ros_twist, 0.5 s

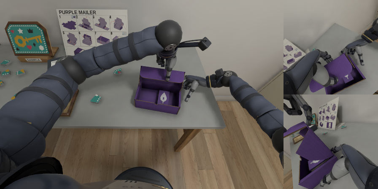R 562 -98 58, -53 61 -59, 75 66 0, 96, tips 15 -12 123, 23 105 125, 6 106 125, -10 40 66, -21 39 59. L 534 -20 205, -13 -7 -99, -99 0 13, 56, tips 15 -11 124, 24 -82 125, 6 -82 125, -10 -41 66, -21 -39 60. Base. Camera 122 14 601, 57 11 -81, 19 -98 0

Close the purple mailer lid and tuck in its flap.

right_twist: {linear: {x: 0.000, y: 0.000, z: 0.000}, angular: {x: 0.00, y: 0.00, z: 0.00}}
right_gripper: {position: 0.096}
right_thumb: {thumb_x: 0.000, thumb_y: 0.000, thumb_z: 0.000}
right_index: {index_x: 0.000, index_y: 0.000, index_z: 0.000}
right_middle: {middle_x: 0.000, middle_y: 0.000, middle_z: 0.000}
right_ring: {ring_x: 0.000, ring_y: 0.000, ring_z: 0.000}
right_little: {little_x: 0.000, little_y: 0.000, little_z: 0.000}
left_twist: {linear: {x: -0.057, y: 0.001, z: -0.068}, angular: {x: 0.00, y: -0.36, z: 0.00}}
left_gripper: {position: 0.056}
left_thumb: {thumb_x: 0.000, thumb_y: 0.000, thumb_z: 0.000}
left_index: {index_x: 0.000, index_y: 0.000, index_z: 0.000}
left_middle: {middle_x: 0.000, middle_y: 0.000, middle_z: 0.000}
left_ring: {ring_x: 0.000, ring_y: 0.000, ring_z: 0.000}
left_little: {little_x: 0.000, little_y: 0.000, little_z: 0.000}
cmd_vel: {linear: {x: 0.000, y: 0.000}, angular: {z: 0.000}}
